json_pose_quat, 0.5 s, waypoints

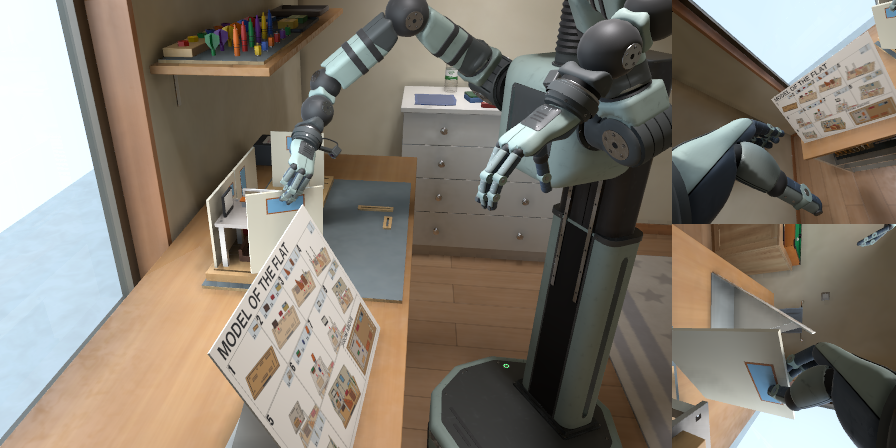R 629 -100 991, 59 1 -81, 11 99 10, 2, tips 12 31 104, 21 44 105, 5 46 105, -8 36 47. L 434 359 1160, 0 0 -100, -100 0 0, 81, tips 13 10 103, 18 -89 104, 3 -89 105, -11 -90 102. Base. Camera 882 907 1458, -30 -84 -46, -94 34 -1
{"right": {"position": [0.629, -0.100, 0.991], "rotation": [0.310, 0.067, 0.948, 0.029], "gripper": 0.002, "thumb": [0.012, 0.031, 0.104], "index": [0.021, 0.044, 0.105], "middle": [0.005, 0.046, 0.105], "ring": [-0.008, 0.036, 0.047]}, "left": {"position": [0.434, 0.359, 1.160], "rotation": [0.001, 0.707, -0.707, 0.000], "gripper": 0.081, "thumb": [0.013, 0.010, 0.103], "index": [0.018, -0.089, 0.104], "middle": [0.003, -0.089, 0.105], "ring": [-0.011, -0.090, 0.102]}, "base": [0.000, 0.000, 0.000]}

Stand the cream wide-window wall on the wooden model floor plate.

{"right": {"position": [0.706, -0.149, 0.980], "rotation": [0.316, 0.236, 0.919, -0.031], "gripper": 0.000, "thumb": [0.015, 0.042, 0.101], "index": [0.019, 0.039, 0.104], "middle": [0.005, 0.042, 0.103]}, "left": {"position": [0.434, 0.358, 1.160], "rotation": [0.000, 0.707, -0.707, -0.001]}}
